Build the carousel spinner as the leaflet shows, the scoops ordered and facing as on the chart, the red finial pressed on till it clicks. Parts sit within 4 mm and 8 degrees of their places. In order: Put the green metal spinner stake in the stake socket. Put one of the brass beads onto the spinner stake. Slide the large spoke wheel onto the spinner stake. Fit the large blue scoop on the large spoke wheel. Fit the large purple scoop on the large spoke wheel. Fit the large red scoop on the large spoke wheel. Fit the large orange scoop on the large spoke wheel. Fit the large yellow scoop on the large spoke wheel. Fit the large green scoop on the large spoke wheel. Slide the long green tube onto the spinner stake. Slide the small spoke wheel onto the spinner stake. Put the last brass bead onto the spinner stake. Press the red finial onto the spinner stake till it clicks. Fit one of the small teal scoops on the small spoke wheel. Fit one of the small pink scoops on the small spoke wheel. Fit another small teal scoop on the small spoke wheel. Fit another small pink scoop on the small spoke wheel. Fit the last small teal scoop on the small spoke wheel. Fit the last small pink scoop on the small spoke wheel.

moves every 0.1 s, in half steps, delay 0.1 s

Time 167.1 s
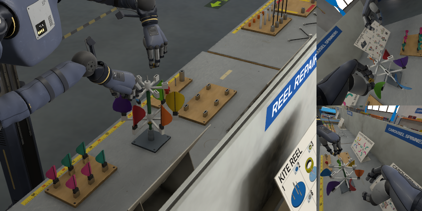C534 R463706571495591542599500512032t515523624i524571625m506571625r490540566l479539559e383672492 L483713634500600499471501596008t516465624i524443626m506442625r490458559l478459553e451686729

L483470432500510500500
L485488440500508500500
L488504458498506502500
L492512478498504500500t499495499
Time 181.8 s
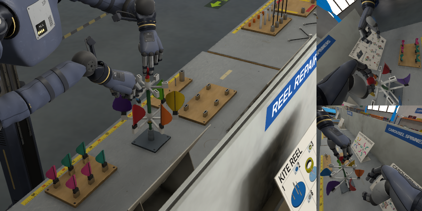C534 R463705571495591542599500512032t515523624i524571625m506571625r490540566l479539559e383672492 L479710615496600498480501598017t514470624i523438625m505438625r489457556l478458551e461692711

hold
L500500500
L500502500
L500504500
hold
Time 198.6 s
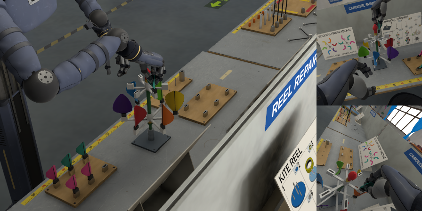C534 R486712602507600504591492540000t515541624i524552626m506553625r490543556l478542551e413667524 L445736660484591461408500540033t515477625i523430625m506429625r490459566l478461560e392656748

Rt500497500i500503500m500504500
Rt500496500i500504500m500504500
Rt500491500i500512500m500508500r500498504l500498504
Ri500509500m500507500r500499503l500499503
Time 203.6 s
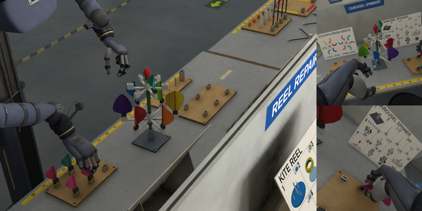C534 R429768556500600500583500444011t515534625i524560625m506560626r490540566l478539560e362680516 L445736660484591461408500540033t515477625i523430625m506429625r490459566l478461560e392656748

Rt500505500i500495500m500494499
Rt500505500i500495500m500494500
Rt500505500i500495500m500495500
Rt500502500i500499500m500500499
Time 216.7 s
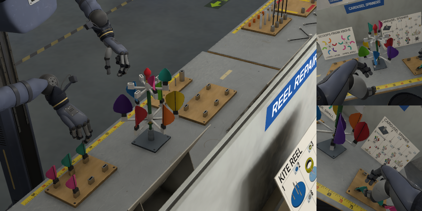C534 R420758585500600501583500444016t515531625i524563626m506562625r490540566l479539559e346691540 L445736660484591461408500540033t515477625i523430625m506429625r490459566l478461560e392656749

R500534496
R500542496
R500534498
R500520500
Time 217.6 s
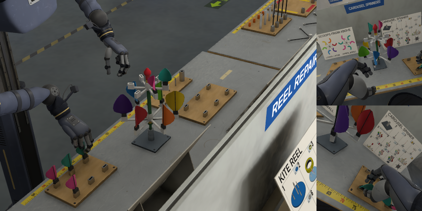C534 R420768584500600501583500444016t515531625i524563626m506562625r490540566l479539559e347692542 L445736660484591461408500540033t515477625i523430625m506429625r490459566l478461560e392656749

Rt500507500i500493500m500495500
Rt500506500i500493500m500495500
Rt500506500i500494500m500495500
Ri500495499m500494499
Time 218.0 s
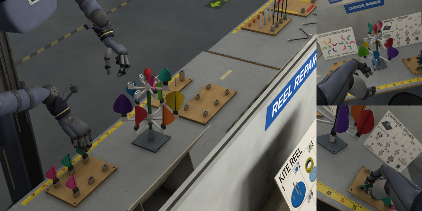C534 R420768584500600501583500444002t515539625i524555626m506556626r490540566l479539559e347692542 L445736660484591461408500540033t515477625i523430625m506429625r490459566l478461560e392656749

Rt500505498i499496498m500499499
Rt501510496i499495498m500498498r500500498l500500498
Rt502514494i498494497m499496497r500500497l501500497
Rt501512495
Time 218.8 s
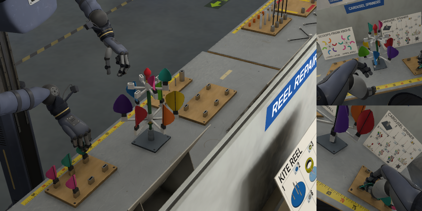C534 R420767584500600501583500444000t515542624i524552626m506553625r490540562l479540555e346692542 L445736660484591461408500540033t515477625i523430625m506429625r490459566l478461560e392656749

R502452500498502500500i498490496l500500498e500496488
R510434504e502498492
R518418508500500498500r500501498l500501498e506500498
R528412512498500498500e514504504
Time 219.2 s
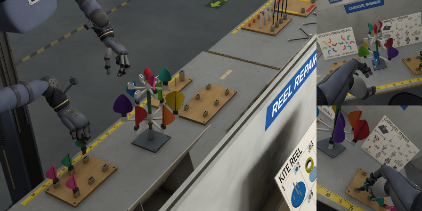C534 R421757585500600500583500444000t515543624i524552626m507553625r490540559l479540553e346692540 L445736660484591461408500540033t515477625i523430625m506429625r490459566l478461560e392656749

R536416514
R546420519i497491496m499493496r500501499l500501499
R554422521498500498500
R558424523
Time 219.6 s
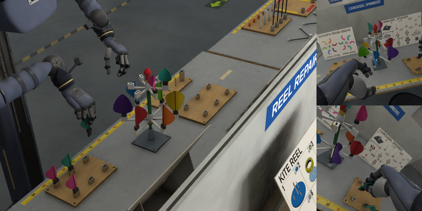C534 R429739587501600499583498444000t515543624i524552626m507553625r490541557l478541551e351694543 L445736660484591461408500540033t515477625i523430625m506429625r490459566l478461560e392656748

R560428523498502498500r499501499e566518537
R562430525
R566432527500500498500
R568434527498500498500
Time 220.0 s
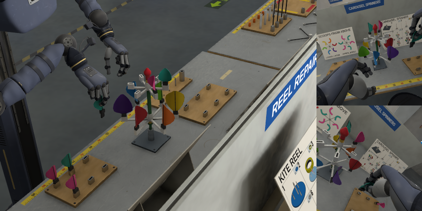C534 R442723592503600498582497443000t515543624i523552626m506553625r490542556l478542551e365697552 L445736660484591461408500540033t515477625i523430625m506429625r490459566l478461560e392656748

R568438525498500498500
R568444527498500498500
R570448527e582488541
R566458527500500498500e574484535
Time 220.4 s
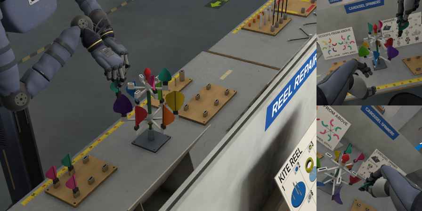C534 R457710598504600497582495443000t515543624i523552626m506553625r490542556l478542551e382697562 L445736660484591461408500540033t515477625i523430625m506429625r490459566l478461560e392656748

R556476523500502496500e558482521
R540492516e542484506
R522504508500500498500e528490494
R510508504e514496492
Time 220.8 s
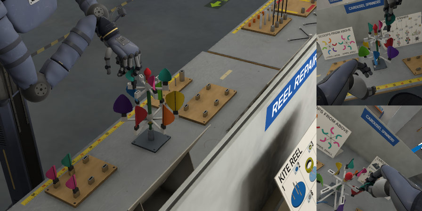C534 R469704603505600496581493442000t515543624i523552626m506553625r490542556l478542551e396694567 L445736660484591461408500540033t515477625i523430625m506429625r490459566l478461560e392656748

hold
hold
hold
R498502498502502500500
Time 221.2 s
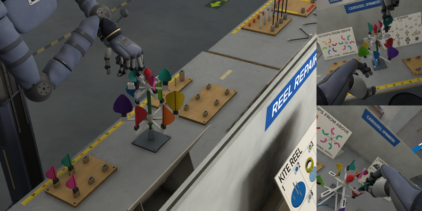C534 R471705603506600496582493443000t515543624i523552626m506553625r490542556l478542551e398693566 L445736660484591461408500540033t515477625i523430625m506429625r490459566l478461560e392656749

R498506498502504500500
R498508496502506498500
R500510498504506498500
R500514498
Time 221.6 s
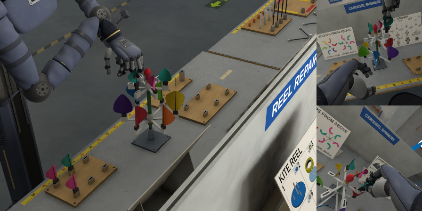C534 R470706603507600498580493440000t515543624i523552626m506553625r490542556l478542551e397694566 L445736660484591461408500540033t515477625i523430625m506429625r490459566l478461560e392656749

R500516500502502500500
R498518500500502500500
R498520500
R500520498
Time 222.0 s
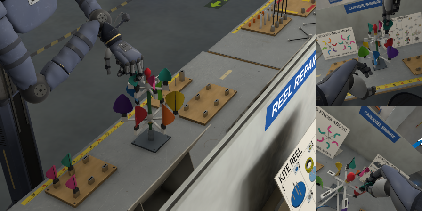C534 R470710603507600499579494438000t515543624i523552626m506553625r490542556l478542551e395694566 L445736660484591461408500540033t515477625i523430625m506429625r490459566l478461560e392656749

R500514498
R500508500
hold
R500500500
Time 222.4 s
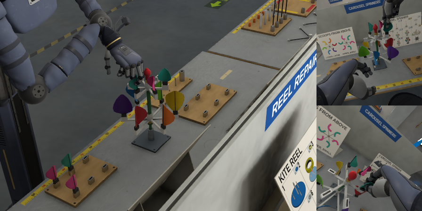C534 R470713603507600499579494439000t515543624i523552626m506553625r490542556l478542551e393695566 L445736660484591461408500540033t515477625i523430625m506429625r490459566l478461560e392656749

hold
hold
R504500498500492500500
R508500494500484500500
R512500492500476500500
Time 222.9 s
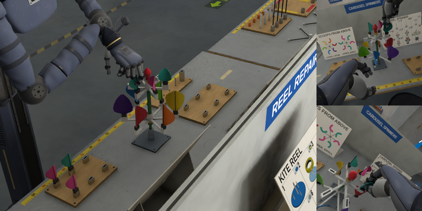C534 R471713603507600499581494442000t515543624i523552626m506553625r490542556l478542551e393695565 L445736660484591461408500540033t515477625i523430625m506429625r490459566l478461560e392656749

R514500490500468500500
R516498490500464500500e505490450
R518500492500464500500e507488450
R520500494502464498500
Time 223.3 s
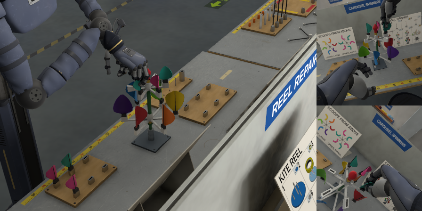C534 R474712601507600500592494462000t515543624i523552626m506553625r490542556l478542551e394694557 L445736660484591461408500540033t515477625i523430625m506429625r490459566l478461560e392656749

R518500494502464498500
R518498494500464500500
R518498496500464500500
R520498498500464500500
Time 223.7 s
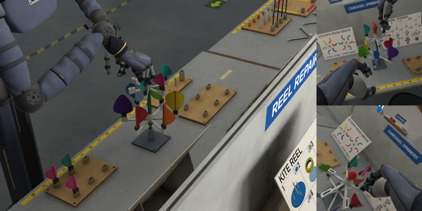C534 R478712600507600502599494489000t515543624i523552626m506553625r490542556l478542551e395691548 L445736660484591461408500540033t515477625i523430625m506429625r490459566l478461560e392656748

R520500500502464500500t503517493m499494497
R520500502502464500500
R518500502500464500500
R518500504500464500500
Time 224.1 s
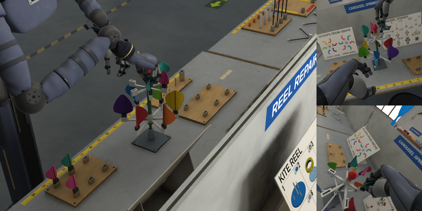C534 R482712600506600504599494516000t514543624i523552626m506553625r490542556l478542551e399687541 L445736660484591461408500540033t515477625i523430625m506429625r490459566l478461560e392656748

R518500504500466500500
R514500504502472500500
R510500504502480500500
R504500502500490500500
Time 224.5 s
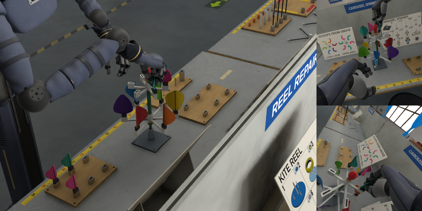C534 R486712601505600505592494538000t514543624i523552626m506553625r490542556l478542551e403683536 L445736660484591461408500540033t515477625i523430625m506429625r490459566l478461560e392656748

hold
hold
hold
hold
hold
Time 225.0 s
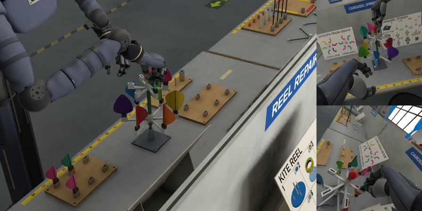C534 R486712601504600505591494540000t514543624i523552626m506553625r490542556l478542551e404682535 L445736660484591461408500540033t515477625i523430625m506429625r490459566l478461560e392656748

R500498500t502508497i499495498m500497499
Rt501500500i500499500m500499500
Rt500499500i500502500m500501500
Rt500498500i500503500m500503500
Rt500497499i500505500m500504499
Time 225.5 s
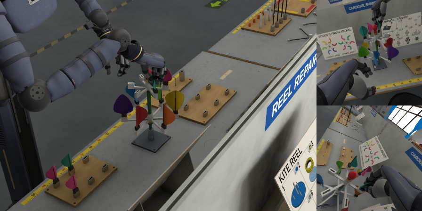C534 R486712601504600505591494540000t514541625i524554626m506554625r490542556l478542551e404682535 L445736660484591461408500540033t515477625i523430625m506429625r490459566l478461560e392656748

Rt500491500i500508500m500508500r500499502l500499501
Rt500490500i500509499m500508500r500499504l501497503
Ri500506500m500505501l501498505
Ri500503500r500499506
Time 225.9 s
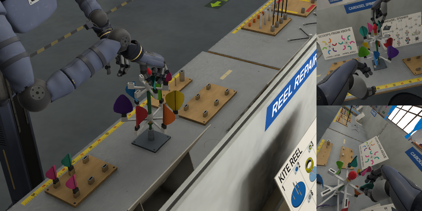C534 R486712601504600505591494540015t514532624i524562625m506563625r490541559l478539553e404682535 L445736660484591461408500540033t515477625i523430625m506429625r490459566l478461560e392656748

Rl500500502
R500496498t501499500r500499505l500500502
R500492498r500500502
R500478498t501503499i500498499m500498499r500500502l501500503e508490490
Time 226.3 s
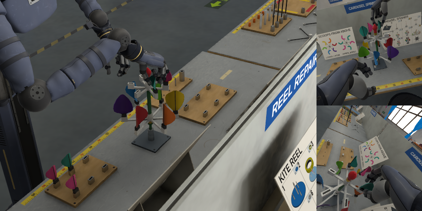C534 R486712601504600505591494540019t515530624i524564626m506564625r490540565l478539557e404682535 L445736660484591461408500540033t515477625i523430625m506429625r490459566l478461560e392656748

R498462498t501508499i500496499m500496499r500500499l501500501
R490450492500504500500t500501500i500499500m501499500r500500501l500500502
R482446484500508500500t500504499i500498499m500498499r500500499l500501500
R468458470500514502500t499496501i500501501m500502501r500500501l500500501
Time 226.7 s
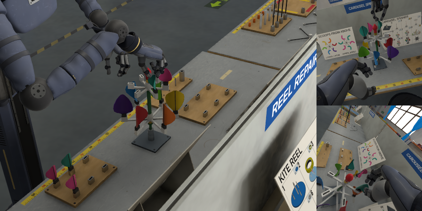C534 R485703600505600505592493539012t516534624i524562625m506561625r490540566l479539559e406680533 L445736660484591461408500540033t515477625i523430625m506429625r490459566l478461560e392656748

R449480453500520502500
R437504443500524502500i500501501
R433524441498526502500
R433538441498526502500
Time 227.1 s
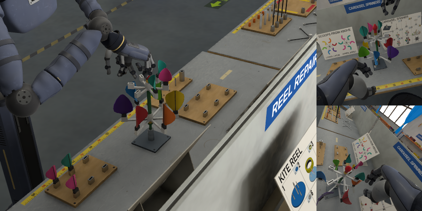C534 R474700590505600505597494524016t515531624i524562626m506563626r490540566l478539559e397681527 L445736660484591461408500540033t515477625i523430625m506429625r490459566l478461560e392656748

R433550439498526504500
R433554441500526504500
R437554445500526502500
R437556445498526502500
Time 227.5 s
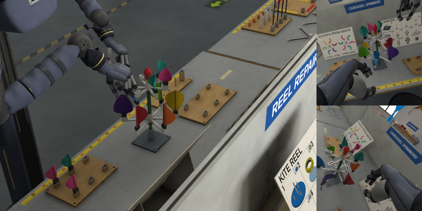C534 R459711577504600504600496504016t515531624i524562626m506563626r490540566l478539559e378682521 L445736660484591461408500540033t515477625i523430625m506429625r490459566l478461560e392656749

R437560443498526502500e416484477
R437562445498526502500e420480479
R441560447498526502500
R441562447500526502500
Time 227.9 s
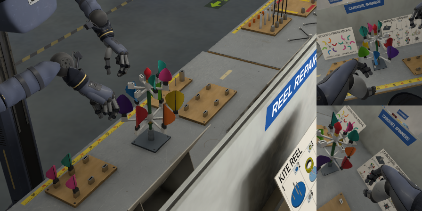C534 R445724565503600502599498485016t515531624i524562626m506563626r490540566l478539559e359679516 L445736660484591461408500540033t515477625i523430625m506429625r490459566l478461560e392656749

R439566445500526502500
R439566447498526502500
R441566447498526502500
R443566449498526502500
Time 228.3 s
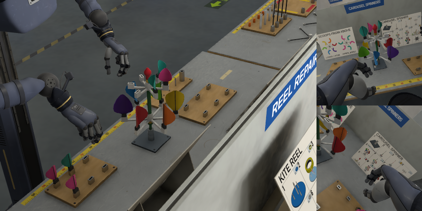C534 R432737554502600501594499466016t515531624i524562626m506563626r490540566l478539559e344675515 L445736660484591461408500540033t515477625i523430625m506429625r490459566l478461560e392656749

R445568451498526502500e462490508
R452566457500524502500
R464560466500520502500
R476548478498514502500
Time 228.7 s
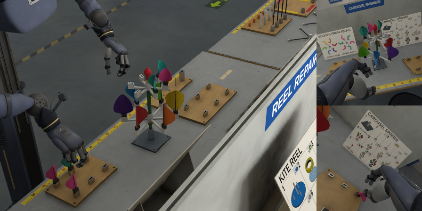C534 R421752543500600501586500449016t515531624i524562626m506563626r490540566l478539559e335672517 L445736660484591461408500540033t515477625i523430625m506429625r490459566l478461560e392656749

R486532490498508500500
R496516496500504500500
R498506498
hold
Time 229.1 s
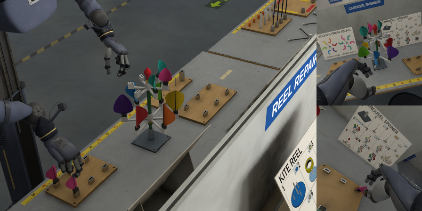C534 R418758541500600501583500444016t515531624i524562626m506563626r490540566l478539559e333674520 L445736660484591461408500540033t515477625i523430625m506429625r490459566l478461560e392656749

hold
R500510500
R500522498
R500536498
R500542498
